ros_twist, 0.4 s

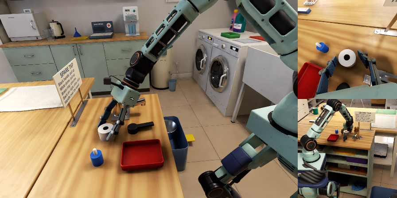R 610 -234 813, 59 22 -77, 35 -94 -1, 80. Base. Camera 563 258 1206, -21 -84 -50, -96 27 -4

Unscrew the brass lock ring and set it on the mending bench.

twist: {linear: {x: 0.000, y: -0.004, z: 0.102}, angular: {x: 0.01, y: 0.17, z: -0.14}}
gripper: {position: 0.080}
cmd_vel: {linear: {x: 0.000, y: 0.000}, angular: {z: 0.000}}
